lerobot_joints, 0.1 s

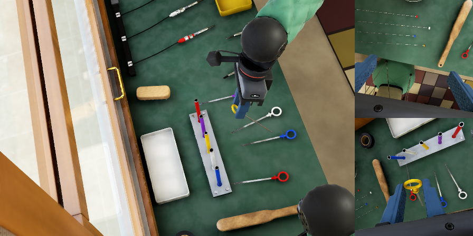R joints -31 110 44 114 105 -72 -132, 721 -446 253, 30 14 -94, -15 -97 -19, 27. L joints 93 15 -64 102 97 -116 89, 677 -101 304, 0 0 -100, 0 -100 0, 110. Torso joints 490. Camera 856 86 1311, 0 -46 -89, -96 24 -13
{"right_j1.pos": -31.2, "right_j2.pos": 110.4, "right_j3.pos": 43.7, "right_j4.pos": 113.8, "right_j5.pos": 104.8, "right_j6.pos": -72.5, "right_j7.pos": -132.5, "right_grip.pos": 24, "left_j1.pos": 92.9, "left_j2.pos": 14.9, "left_j3.pos": -64.0, "left_j4.pos": 101.7, "left_j5.pos": 97.1, "left_j6.pos": -115.5, "left_j7.pos": 88.8, "left_grip.pos": 100, "t1.pos": 490.4}

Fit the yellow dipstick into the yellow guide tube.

{"right_j1.pos": -29.9, "right_j2.pos": 108.0, "right_j3.pos": 43.9, "right_j4.pos": 116.0, "right_j5.pos": 87.8, "right_j6.pos": -61.3, "right_j7.pos": -133.8, "right_grip.pos": 1, "left_j1.pos": 93.0, "left_j2.pos": 14.9, "left_j3.pos": -63.9, "left_j4.pos": 101.7, "left_j5.pos": 97.1, "left_j6.pos": -115.6, "left_j7.pos": 88.8, "left_grip.pos": 100, "t1.pos": 489.9}
